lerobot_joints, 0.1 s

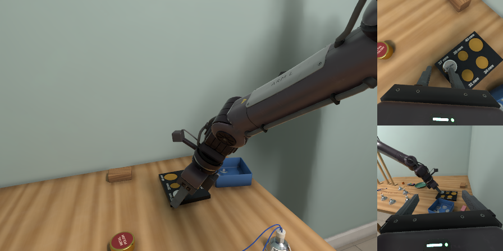R joints 27 46 -78 89 4 32 -141, 433 -4 193, 31 95 -10, 95 -31 -2, 110. L joints 19 47 -55 79 -16 -38 -99, 511 325 27, 48 12 -87, 16 -99 -5, 44. Torso joints 916. Camera 208 722 392, 54 -78 -33, -82 -57 -1
{"right_j1.pos": 26.6, "right_j2.pos": 45.9, "right_j3.pos": -77.8, "right_j4.pos": 89.2, "right_j5.pos": 3.7, "right_j6.pos": 32.1, "right_j7.pos": -141.1, "right_grip.pos": 100, "left_j1.pos": 18.6, "left_j2.pos": 47.3, "left_j3.pos": -55.3, "left_j4.pos": 78.5, "left_j5.pos": -15.6, "left_j6.pos": -37.6, "left_j7.pos": -98.9, "left_grip.pos": 40, "t1.pos": 916.2}

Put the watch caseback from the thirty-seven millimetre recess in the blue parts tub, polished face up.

{"right_j1.pos": 26.7, "right_j2.pos": 45.9, "right_j3.pos": -77.8, "right_j4.pos": 89.2, "right_j5.pos": 3.6, "right_j6.pos": 32.1, "right_j7.pos": -141.0, "right_grip.pos": 100, "left_j1.pos": 19.6, "left_j2.pos": 46.4, "left_j3.pos": -55.2, "left_j4.pos": 77.1, "left_j5.pos": -17.0, "left_j6.pos": -37.8, "left_j7.pos": -99.2, "left_grip.pos": 40, "t1.pos": 915.9}
